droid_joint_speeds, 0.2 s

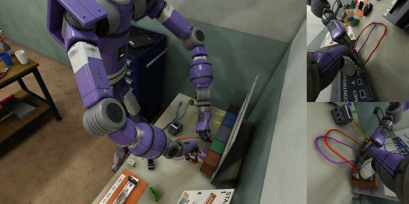R joints 77 36 -112 73 48 6 -27, 511 -110 732, 57 2 -82, 0 100 3, 1, tips 15 36 124, 16 59 125, 7 45 63, -10 43 56. L joints 70 27 -99 70 51 -4 -37, 520 31 731, 58 -2 -82, 0 100 -3, 0, tips 18 -40 124, 20 -55 125, 6 -45 63, -10 -43 56. Torso joints 488. Base. Camera 561 -591 1526, -36 62 -70, 85 52 2

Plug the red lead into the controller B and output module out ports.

[0.00, 0.01, 0.01, 0.01, 0.00, -0.01, -0.01, 0.99, 0.000, 0.000, 0.000, 0.000, 0.000, 0.000, 0.000, 0.000, 0.000, 0.000, 0.000, 0.000, -0.01, 0.01, 0.01, 0.01, -0.01, -0.01, 0.00, 1.00, 0.001, 0.016, 0.011, 0.000, -0.016, 0.008, 0.000, 0.000, 0.000, 0.000, 0.000, 0.000, 0.000, 0.000, 0.000, 0.00]
